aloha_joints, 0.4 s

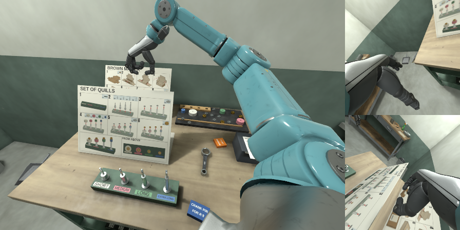R joints 117 55 -78 75 101 -81 -12, 587 -335 1137, 0 1 -100, 82 57 1, 15, tips 17 25 106, 17 67 107, 6 43 74. L joints 63 41 -30 122 46 -108 45, 516 235 1001, 0 0 -100, -100 0 0, 96, tips 15 12 123, 21 -106 124, 4 -106 125. Torso joints 242. Base. Head -46 36. Camera 156 -63 1311, 56 -58 -59, -72 -70 0
[1.104, 0.715, -0.524, 2.136, 0.803, -1.893, 0.788, 1.00, 0.015, 0.012, 0.123, 0.021, -0.106, 0.124, 0.004, -0.106, 0.125, 2.048, 0.968, -1.360, 1.316, 1.770, -1.411, -0.205, 0.15, 0.017, 0.025, 0.106, 0.017, 0.067, 0.107, 0.006, 0.043, 0.074, 0.242, 0.000, 0.000, 0.000, -0.799, 0.635]

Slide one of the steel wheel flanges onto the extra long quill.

[1.103, 0.715, -0.525, 2.136, 0.802, -1.894, 0.788, 1.00, 0.015, 0.012, 0.123, 0.021, -0.106, 0.124, 0.004, -0.106, 0.125, 1.902, 1.119, -1.313, 1.235, 1.854, -1.415, -0.563, 0.17, 0.017, 0.025, 0.107, 0.017, 0.069, 0.107, 0.007, 0.043, 0.074, 0.242, 0.000, 0.000, 0.000, -0.796, 0.635]
